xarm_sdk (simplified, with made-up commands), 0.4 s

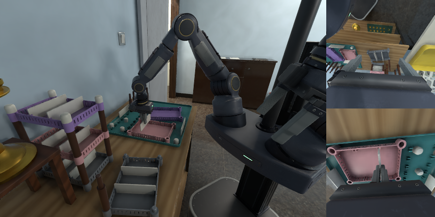R 423 -395 839, -10 -10 -99, 70 -71 0, 3. L 336 157 1104, 29 -29 -91, 71 70 0, 110. Base. Camera 683 299 1273, -43 -79 -43, -88 48 0
right.set_servo_cartesian([423.0, -394.8, 839.0, -179.8, 8.1, 44.4])
right.set_gripper_position(21)
left.set_servo_cartesian([336.5, 156.8, 1103.6, -179.9, 24.2, 134.7])
left.set_gripper_position(850)
base.move(0.0, 0.0, 0.0)

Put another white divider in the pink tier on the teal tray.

right.set_servo_cartesian([421.9, -394.3, 833.3, -179.8, 8.1, 44.4])
right.set_gripper_position(0)
left.set_servo_cartesian([336.7, 157.1, 1103.5, -179.9, 24.2, 134.7])
base.move(0.0, 0.1, 0.0)
